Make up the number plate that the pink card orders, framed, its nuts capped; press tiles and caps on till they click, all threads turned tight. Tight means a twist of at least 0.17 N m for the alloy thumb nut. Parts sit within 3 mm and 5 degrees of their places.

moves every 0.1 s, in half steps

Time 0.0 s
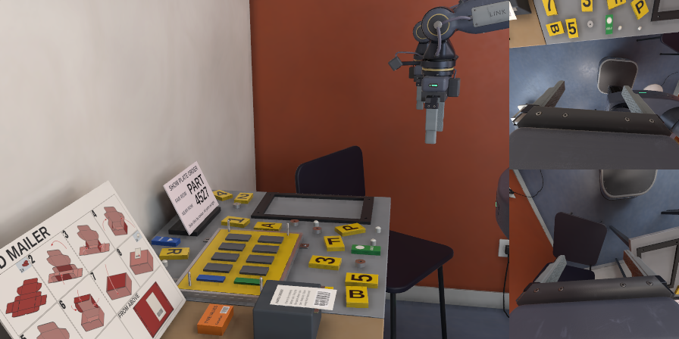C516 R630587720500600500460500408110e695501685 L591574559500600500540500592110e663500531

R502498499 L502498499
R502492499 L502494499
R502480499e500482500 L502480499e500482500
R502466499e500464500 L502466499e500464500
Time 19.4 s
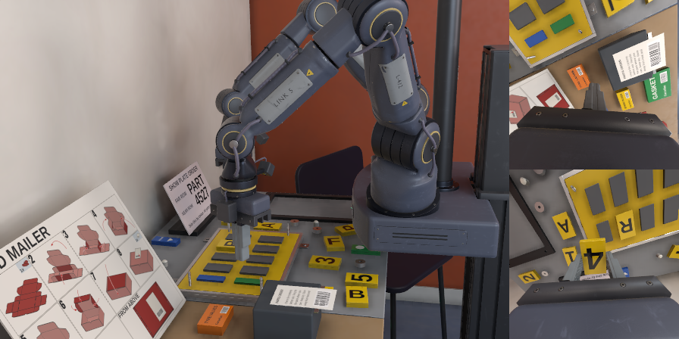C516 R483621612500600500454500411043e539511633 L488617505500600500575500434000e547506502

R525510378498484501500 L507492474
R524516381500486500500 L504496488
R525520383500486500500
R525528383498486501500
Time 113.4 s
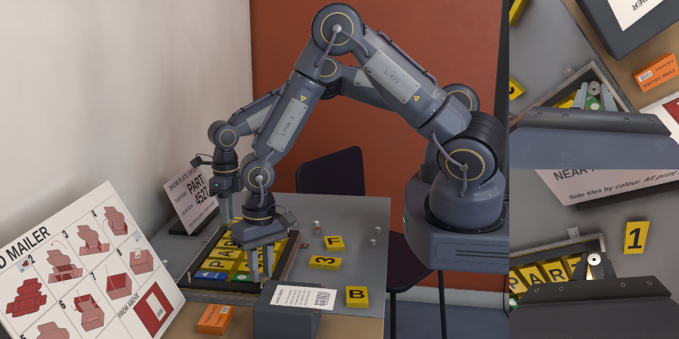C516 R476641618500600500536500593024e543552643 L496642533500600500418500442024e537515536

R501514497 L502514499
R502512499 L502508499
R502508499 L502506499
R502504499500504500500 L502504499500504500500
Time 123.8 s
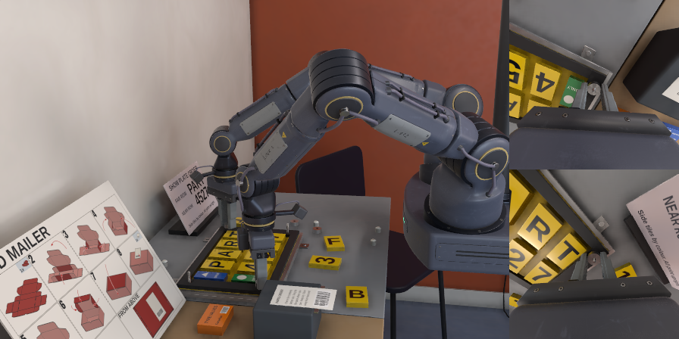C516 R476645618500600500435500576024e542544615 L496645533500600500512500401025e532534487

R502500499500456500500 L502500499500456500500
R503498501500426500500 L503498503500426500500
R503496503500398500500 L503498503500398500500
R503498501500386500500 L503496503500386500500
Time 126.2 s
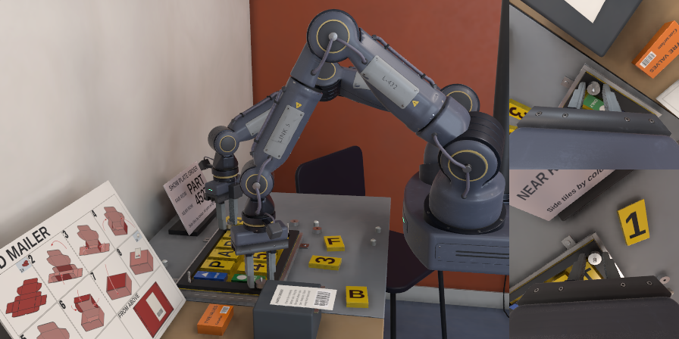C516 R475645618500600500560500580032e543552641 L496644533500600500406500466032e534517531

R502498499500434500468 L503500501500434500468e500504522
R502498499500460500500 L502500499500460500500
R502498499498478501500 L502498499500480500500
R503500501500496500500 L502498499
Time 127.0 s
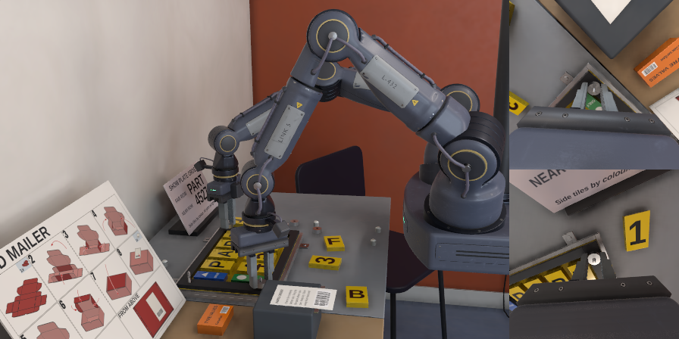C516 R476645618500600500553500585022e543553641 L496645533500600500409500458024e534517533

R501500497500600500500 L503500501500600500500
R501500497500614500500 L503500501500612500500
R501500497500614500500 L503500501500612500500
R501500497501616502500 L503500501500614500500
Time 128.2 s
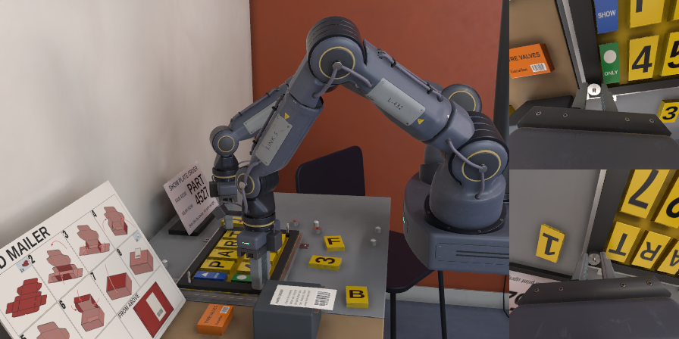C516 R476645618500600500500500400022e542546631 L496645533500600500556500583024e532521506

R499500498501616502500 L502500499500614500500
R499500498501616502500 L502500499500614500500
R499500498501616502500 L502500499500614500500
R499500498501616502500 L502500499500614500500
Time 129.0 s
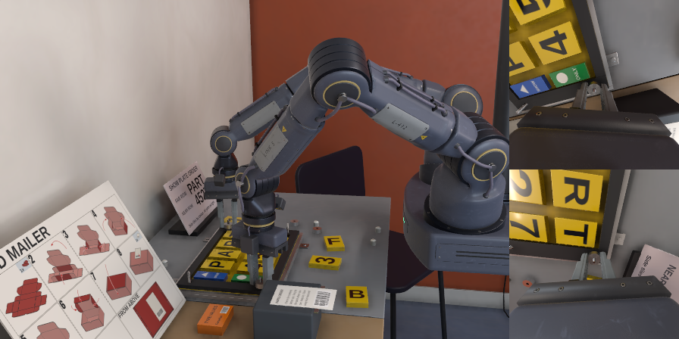C516 R476645618500600500401500514022e542544620 L496645533500600500574500433024e532530492

R500500500502610499500 L502500499500608500500
R502500499500594500500 L502500499500592500500
R502500499501576502500 L502500499500574500500
R502500499501554502500 L502500499500552500500
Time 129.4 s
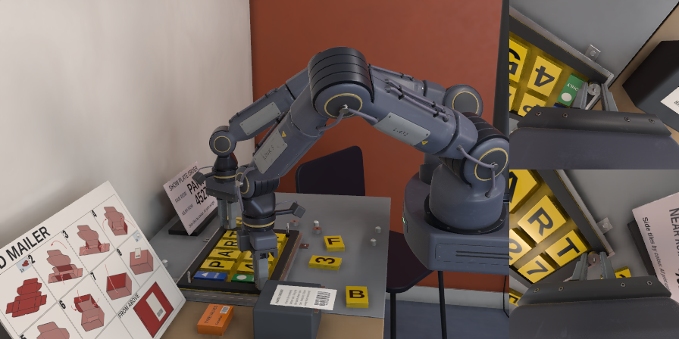C516 R476645618500600500429500571022e542544615 L496645533500600500520500402024e532533488

R502500499500534500500 L502500499500532500500
R502500499500516500500 L502500499500516500500
hold
hold
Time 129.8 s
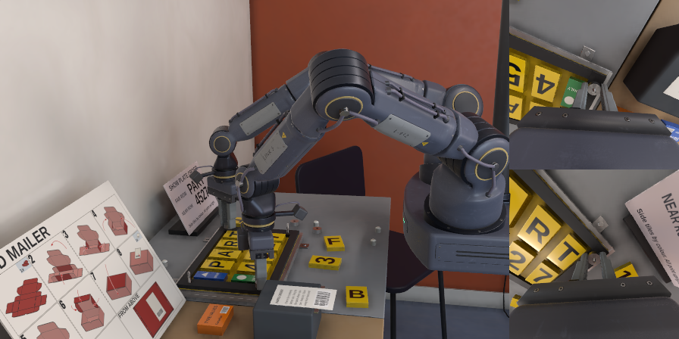C516 R476645618500600500437500578022e542545614 L496645533500600500509500400024e532534487

R502500499500496500510 L502500499500494500510
R502500499500490500500 L502500499500488500508
R502500499500474500500 L502500499500474500500
R502500499500456500500 L502498499500456500500e498498505
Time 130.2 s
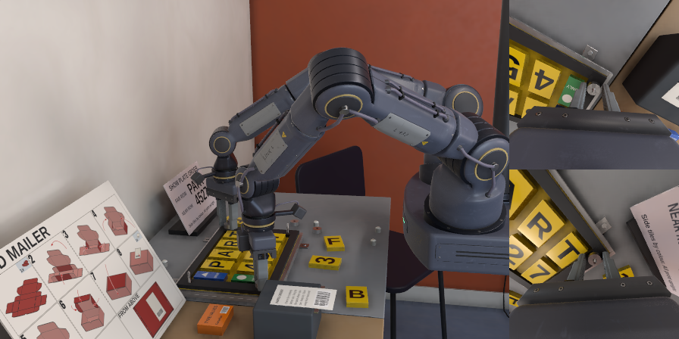C516 R476645618500600500430500572032e542545615 L496645533500600500518500402029e532533487

R503498501500426500500 L503498501500424500500
R501496504501400502500 L503498503500398500500
R503496503500388500500 L503496503500388500500
R503496501500384500500e498504533 L501496502500384500500
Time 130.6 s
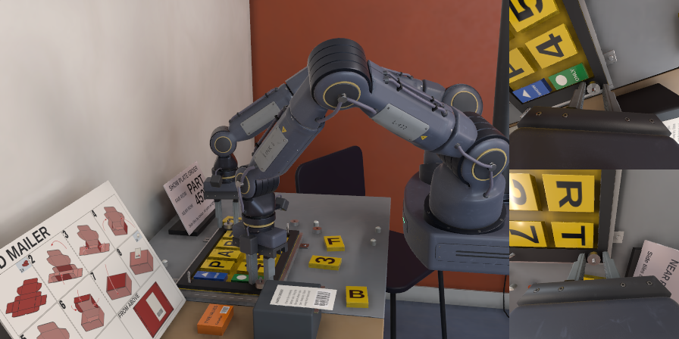C516 R476645618501600500400501502032e542544619 L496645533500600500583500444032e532530491

R503496501500382500500 L501496502500382500500
R501498502500384500500 L503498501500384500500e498486529
R503500501500384500500 L503498501500384500500
R503498501500386500500 L503498501500386500500
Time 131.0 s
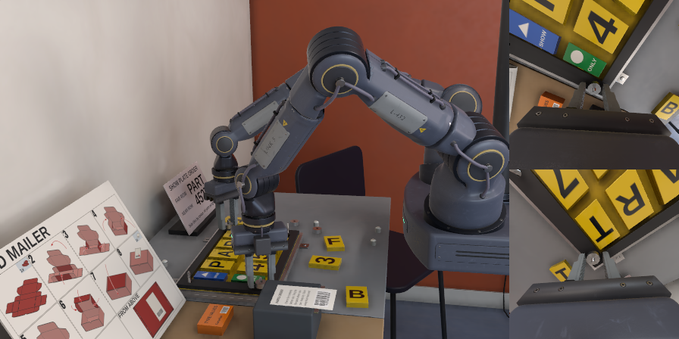C516 R475645618500600501434500425032e542545625 L496645533500600500596500527032e532525497

R503498501500386500500 L503498501500384500500
R503500501499384498500 L503498501499384498500
R504498500499386498500 L503498501499386498500
R503498501500384500500 L503498501500386500500e501490534
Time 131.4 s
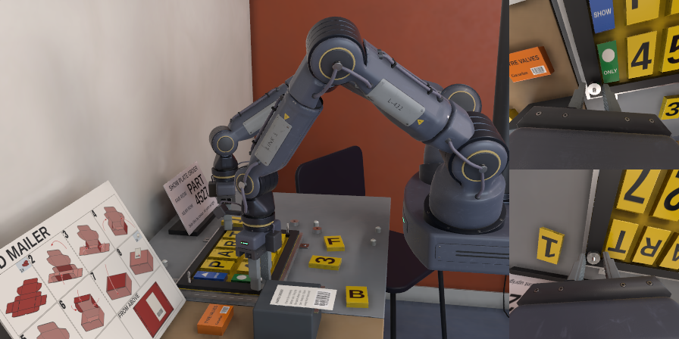C516 R476645618500600500515500401032e542546630 L496645533501600500542499591032e532522506

R502498499498384501500 L503498501500384500500
R503500501500384500500 L503498501500384500500
R503498501500384500500 L501498502498386501500
R503498501500386500500 L502498499500386500500
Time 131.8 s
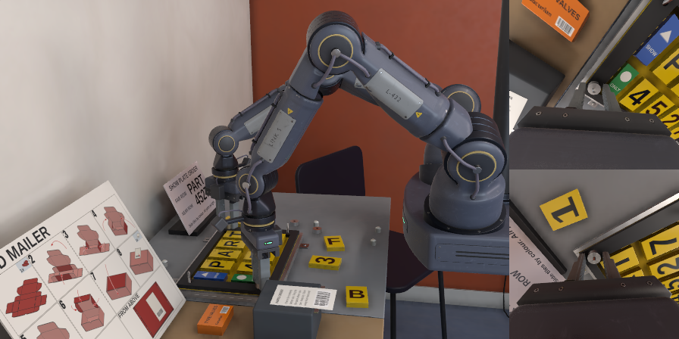C516 R475644618500600500585500448032e542548635 L496645533500600500458500591032e533519514

R502498499500384500500 L502498499500384500500
R502500499500384500500 L503500501500386500500
R502500499500382500500 L501500502500384500500e501498540
R503498501500386500500 L502498499500386500500
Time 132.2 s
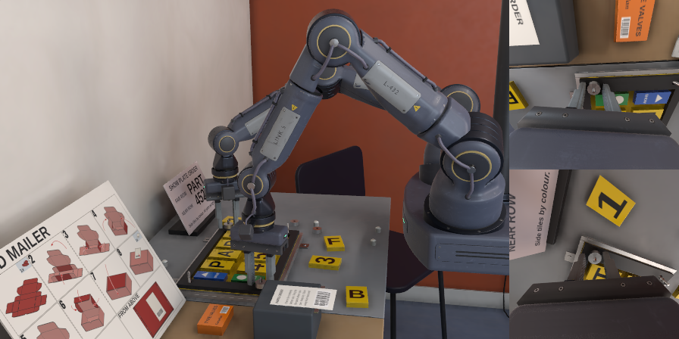C516 R475645618500600500595500532032e543551638 L496645533500600500403500526032e534517523

R503498501498386501500 L502498499500386500500
R503498501498390501500 L503498501500390500500
R503498501500412500500 L503498501500412500500
R502498499500434500468 L502498499500434500468
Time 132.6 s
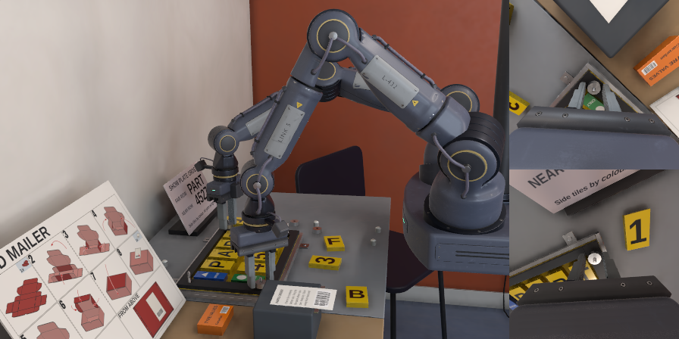C516 R475644618500600500549500587032e543553641 L496644533500600500411500454032e535517532

R502498499500460500500 L504500499500462500500
R502500499500480500500 L503500501498482501500
hold
R503500501501508502500 L502500499500508500500
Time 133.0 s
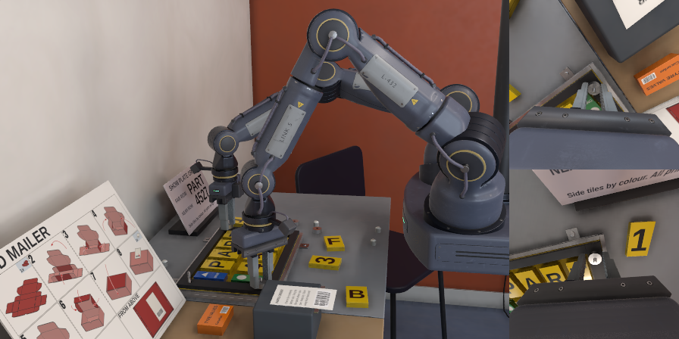C516 R475645618500600500537500593032e543553642 L496645533500600500418499443022e535517535

R503498501501526502500 L502500499500526500500
R502498499500544500500 L502500499500544500500e494502474
R502498499500572500500 L502500499500572500500
R502498499500600500500e499498492 L503500501500600500500
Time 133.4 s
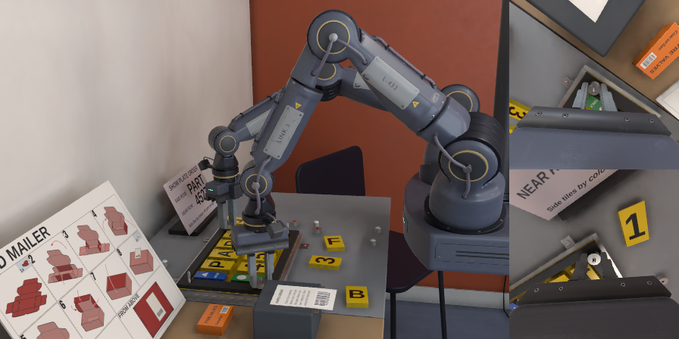C516 R476645618500600500573500569024e543552641 L496645533500600500402499483022e534517530

R501498497500612500500 L503500501500612500500
R501498497500614500500 L503500501502614499500
R501498497501612502500 L503500501502612499500
R501498497501612502500 L503500501500612500500
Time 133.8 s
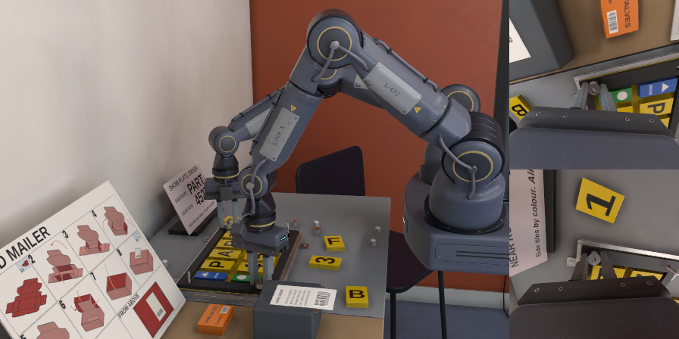C516 R476645618500600501600500491024e543550638 L496645533500600500422500563022e533518521

R501498497498614501500 L503500501500614500500
R501498497498614501500 L503500501500612500500
R501498497501612502500 L503500501500612500500
R499498498501614502500 L503500501499612498500
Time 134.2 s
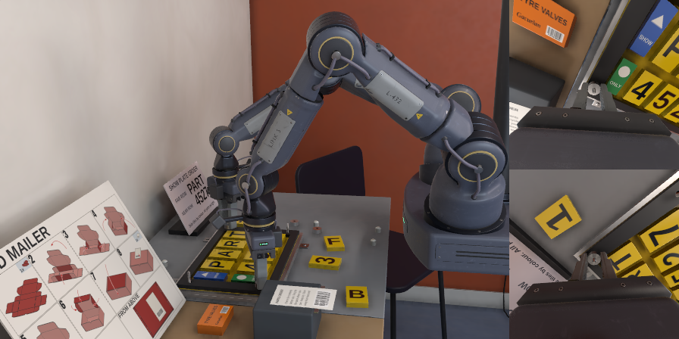C516 R476645618500600500559500419024e542547634 L496645533500600500495500600022e533519512

R499498498500614500500 L503500501499612498500
R499498498501614502500 L503500501500614500500e495520455
R499498498501612502500 L502500499500612500500
R499498498501614502500 L502500499500614500500
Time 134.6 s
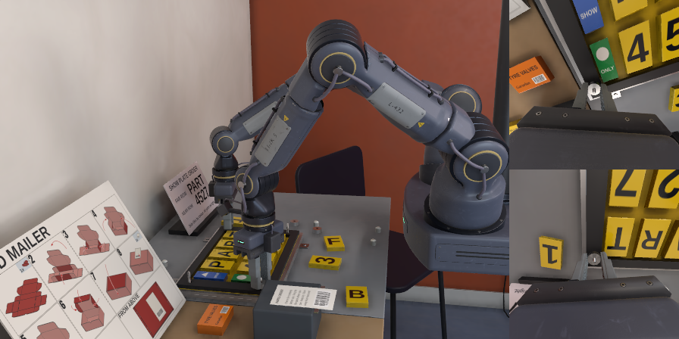C516 R476645618501600500477500403024e542546629 L496645533500600500573500569022e532523503

R499500498501614502500 L502500499500614500500
R499500498501612502500 L502500499500612500500
R499498498501614502500 L502500499500612500500
R500498500501614502500 L502500499500612500500
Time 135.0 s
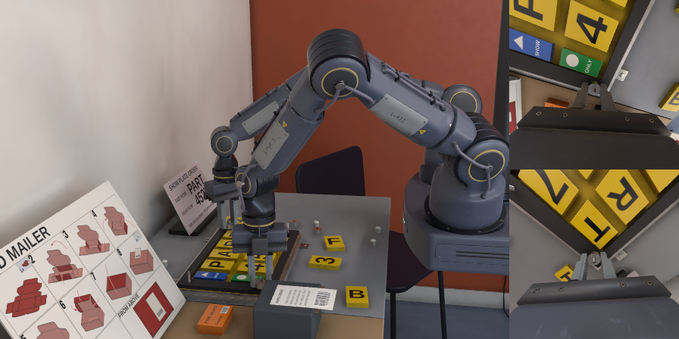C516 R476645618500600500417500444024e542545624 L496645533500600500600500502022e532526497

R500498500500612500500e497504482 L502500499500612500500
R500498500500614500500 L502500499500614500500
R500498500500614500500 L502500499500614500500
R500498500502610499500 L502500499500610500500e497526471
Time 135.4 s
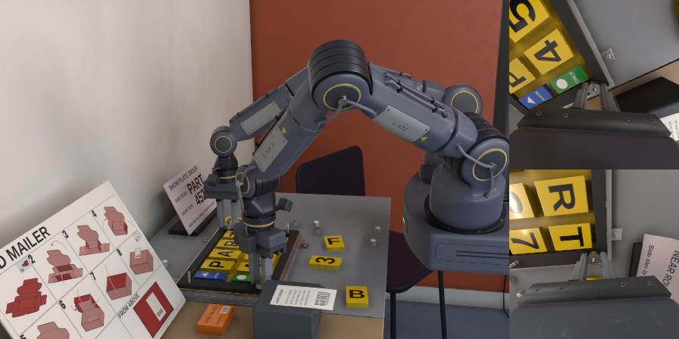C516 R476645618500600500406500534024e542544619 L496645533500600500560500420022e532530491

R502498499502596499500 L502500499500594500500
R502498499500574500500 L502500499500574500500
R502498499501552502500 L502500499500552500500
R502498499501534502500 L502500499500534500500
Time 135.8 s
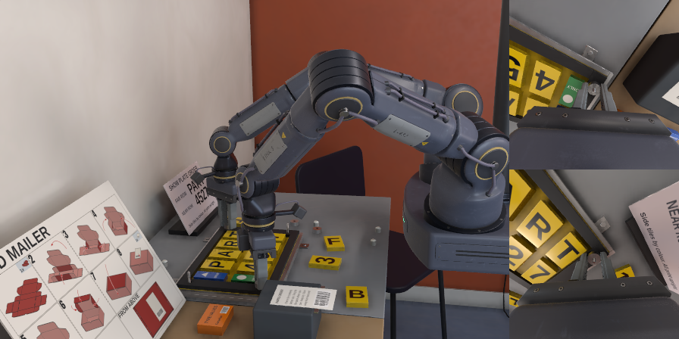C516 R476645618500600500434500575024e542544615 L496645533500600500514500401022e532534487

R502498499500516500500 L502500499500516500500
hold
L502500499500500500500
hold
R502498499500500500510 L502500499500498500510
R502498499500496500509 L502500499500496500500
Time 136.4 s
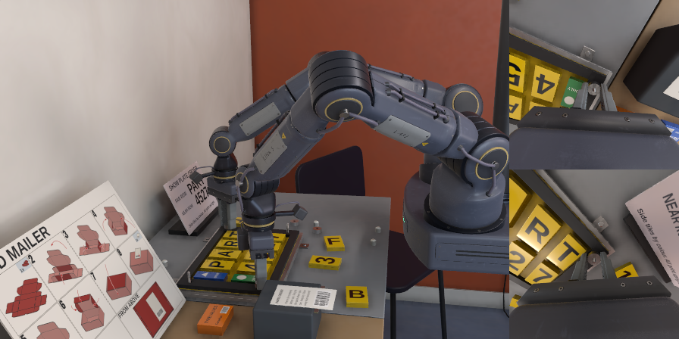C516 R476645618501600500437500578024e542545615 L496645533500600500509500400022e532534486

R502498499498490501500 L502500499500490500500
R502498499498474501500 L502500499500474500500
R503498501500456500500 L501498502500456500500
R503498503500426500500 L501496504500426500500
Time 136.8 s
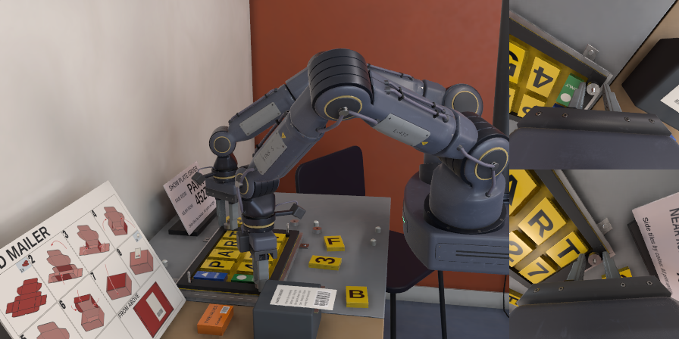C516 R475645618501600500424500565033e542544616 L496645533500600500528499404032e531533487

R503498501500400500500 L503496503500398500500e500486517
R503498501500386500500 L503496501500384500500
R503498501500382500500 L503498501500382500500
R503496501498386501500 L501496502500386500500
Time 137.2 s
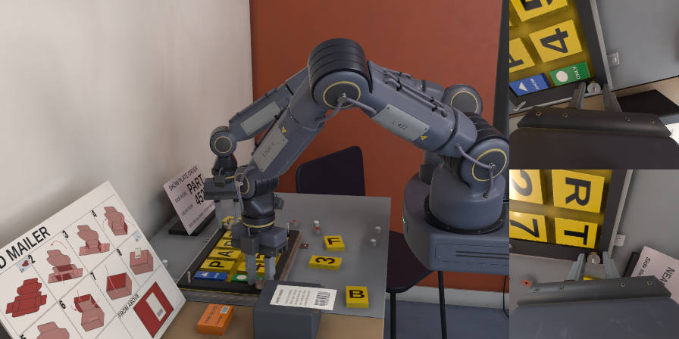C516 R475645617501600500400501490033e542544621 L496645533501600500588500453032e532529492

R501498504498384501500 L503496501500384500500
R503498501500384500500 L503498501498386501500
R503498501500382500500 L503498501498382501500
R503498501500384500500 L503498501500384500500e498488529
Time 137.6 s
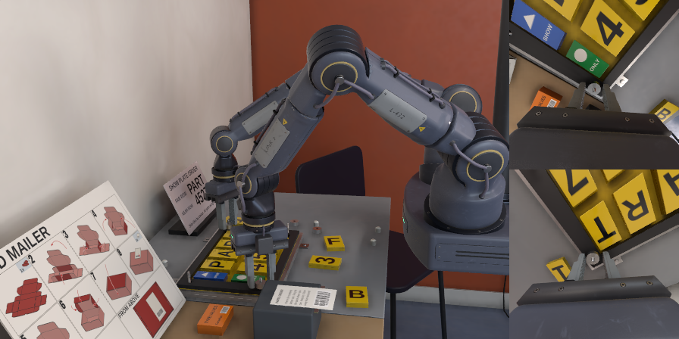C516 R475645618500600500444500417033e542545626 L496645533500600500592500538032e532524500

R503500501500388500500 L503498501500386500500
R504498499500384500500 L503498501500384500500
R503498501500386500500 L501498502500386500500
R503498501500384500500 L503498501500386500500
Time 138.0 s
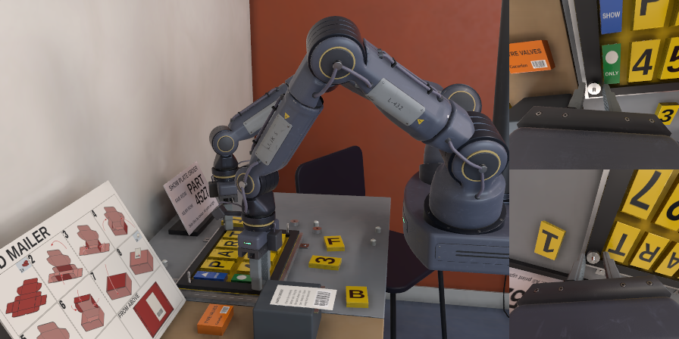C516 R475644618500600500526500403033e542546631 L496645533500600500531500595032e532521507

R503500501500386500500 L503498501500386500500
R503500501500384500500 L503498501500384500500
R503498501500384500500 L502500499500384500500
R502498499500384500500e501518525 L502500499500384500500
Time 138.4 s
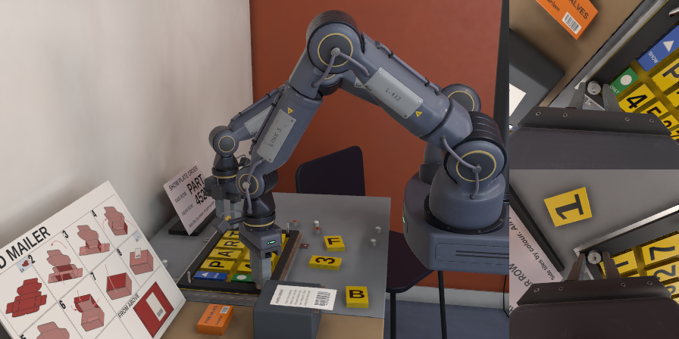C516 R475645618500600500590500456033e542548635 L496645533500600500449500586032e533518516

R502498499500382500500 L503498501500384500500
R503500501500386500500 L503498501500386500500e502498538
R503498501500386500500 L503498501500386500500
R502498499500382500500 L502498499500384500500
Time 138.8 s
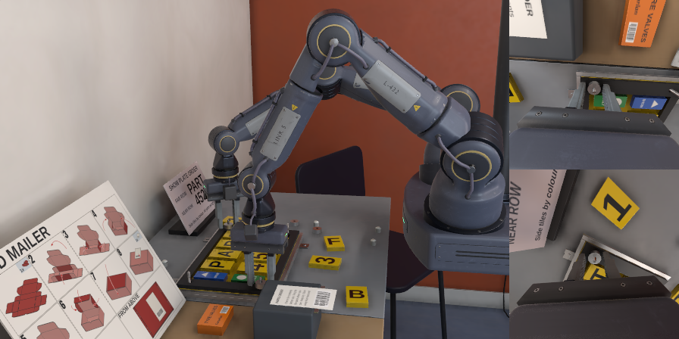C516 R475645618500600500591500541033e543551640 L496645533500600500401500515032e534517525

R503498501500388500500 L503498501500390500500
R503500501500408500500 L502500499500408500500
R502498499498434501468 L502498499498434501468
R502498499498460501500 L502498499498462501500
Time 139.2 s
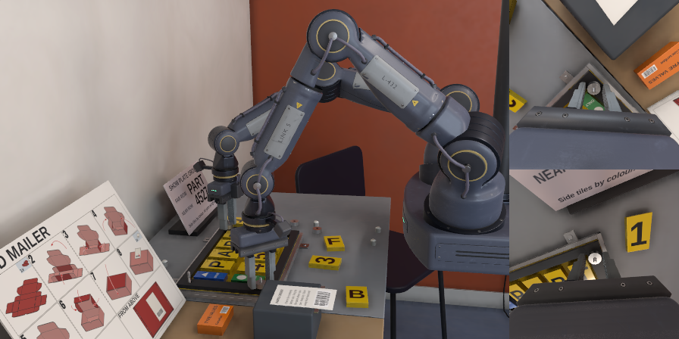C516 R475645618500600500545500589033e543553642 L496645533500600500413500450032e535517533

R503498501500478500500 L503498501500480500500
R502500499500496500500 L502500499500496500500
R501500497500508500500 L502500499500508500500
R501500497500524500500 L502500499500526500500
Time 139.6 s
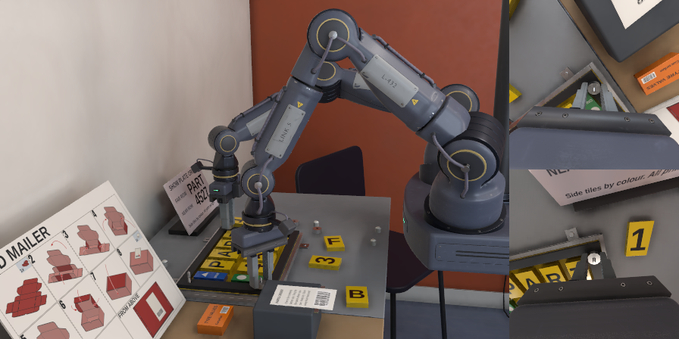C516 R476645618500600500539500592022e543554642 L496644533500600500417500444024e535517534

R501500497500544500500 L502500499500544500500e494502474
R501500497500576500500 L503500501500576500500
R501500497500604500500 L503500501500604500500
R501500497500616500500 L503500501502614499500
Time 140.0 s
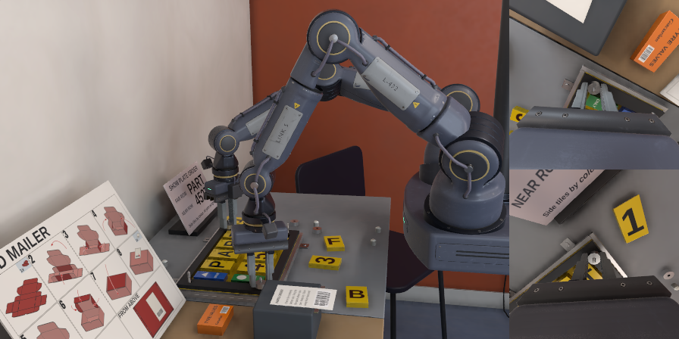C516 R476645618500600500580500560022e543552641 L496644533500600500400500495024e534517527

R501500497500620500500 L503500501502618499500
R501500497500622500500 L503500501500618500500
R501500497500622500500 L503500501500618500500
R501500497500622500500 L503500501500618500500
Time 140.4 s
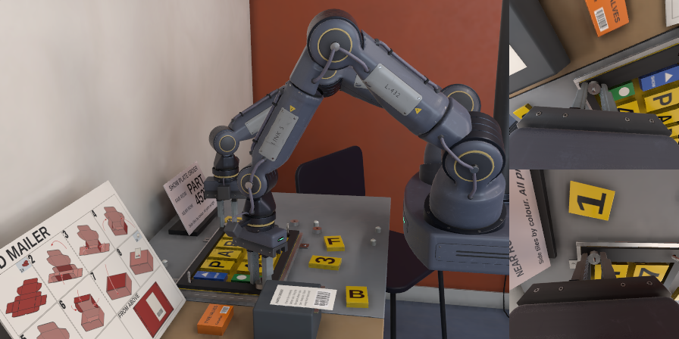C516 R476645618500600500597500476022e543549637 L496645533500600500433500574024e533518518

R501500497500618500500e496496480 L503500501500616500500
R500500496500618500500 L502500499500616500500
R499500498500620500500 L502500499499618498500
R499500498500620500500 L502502499499618498500e494522453
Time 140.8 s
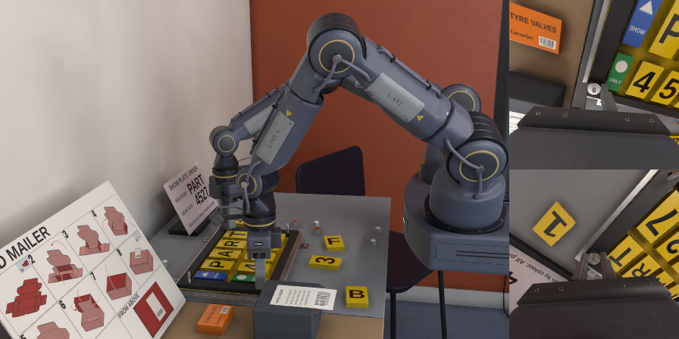C516 R476645618500600500543500410022e542547632 L496645533500600500515500599024e532520509

R499500498501622502500 L503502501500618500500
R499500498501622502500 L502502499500618500500
R499500498501622502500 L502502499500620500500
R499500498500620500500 L502502499500618500500
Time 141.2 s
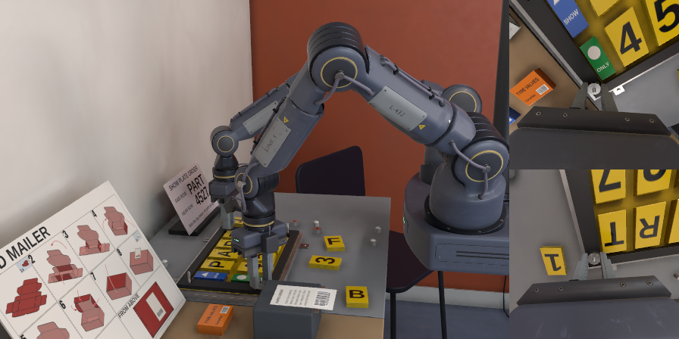C516 R476645618500600500458500409022e542545627 L496645533500600500586500551024e532524500

R499500498500622500500e498502479 L502502499500618500500
R500500500502620499500 L502502499500618500500
R500500500502620499500 L502502499500618500500
R500500500501622502500 L502502499500618500500
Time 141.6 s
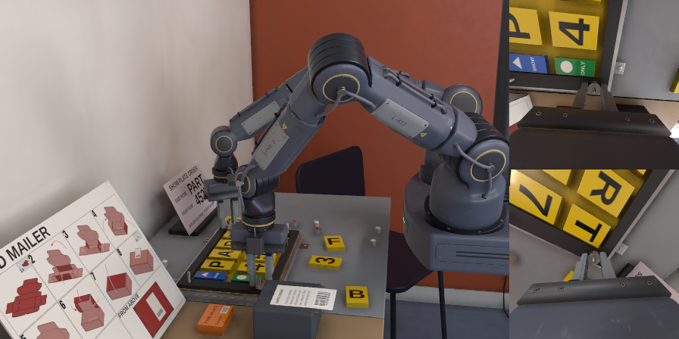C516 R476645618501600500403501476022e542545622 L496645533500600500594500465024e532528493

R500500500501616502500 L502502499500614500500
R500500500500598500500 L502502499500596500500e496524474
R500500500500576500500 L502502499500574500500
R502500499500554500500 L502502499500552500500
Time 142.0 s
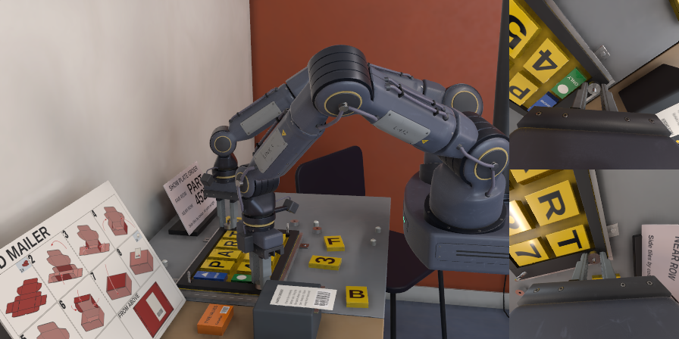C516 R476645618501600500411501546022e542544618 L496645533500600500548500412024e531532488

R502500499501536502500 L502502499500534500500
R502500499501520502500 L502502499500518500500
R502500499500510500500
hold
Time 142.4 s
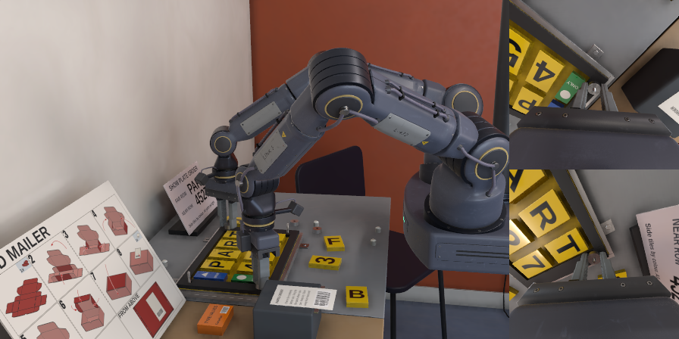C516 R476645618500600500419500559022e542544617 L496645533500600500534500406024e532533487

hold
R502500499500504500510 L502502499500500500510
L502502499500500500508
hold
hold
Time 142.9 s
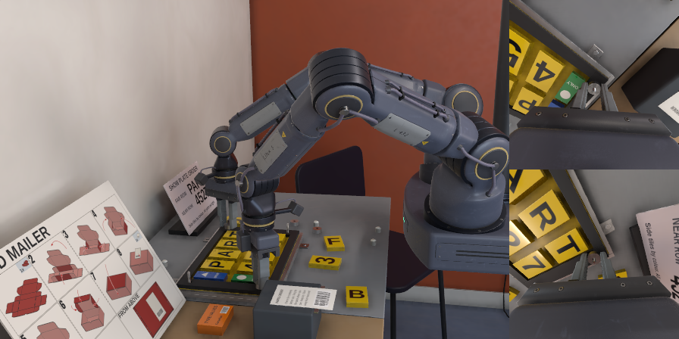C516 R476645618500600500420500560031e542544617 L496645533500600500533500406028e532533487

hold
hold
R503496503 L503496503
R503486503 L503484503
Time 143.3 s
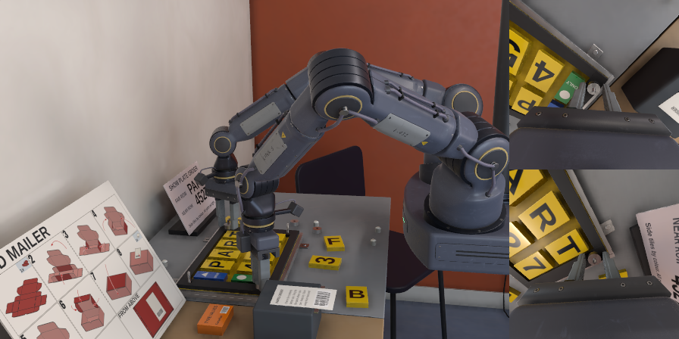C516 R476645618500600500420500560032e542544616 L496645533500600500533500406032e532533487

R504474505 L503470503500500500503
R517458521 L505450507500496500500
R534446543 L511432517500484500500
R552446568 L526438554500454500500
